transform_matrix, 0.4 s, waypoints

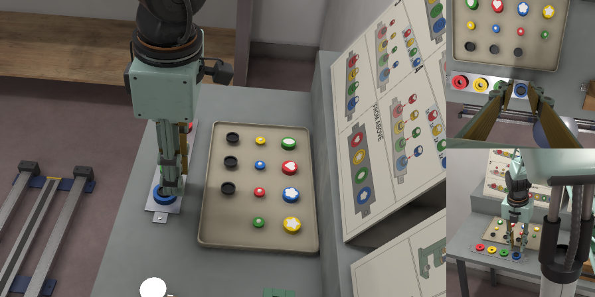R 642 474 63, 0 0 -100, 0 -100 0, 38. Camera 756 -47 635, -5 72 -70, 99 10 3
matrix: 1.000 0.003 0.001 0.642 0.003 -1.000 0.000 0.474 0.001 0.000 -1.000 0.063; gripper: 0.038

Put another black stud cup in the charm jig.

matrix: 1.000 0.000 0.000 0.713 0.000 -1.000 0.000 0.488 0.000 0.000 -1.000 0.061
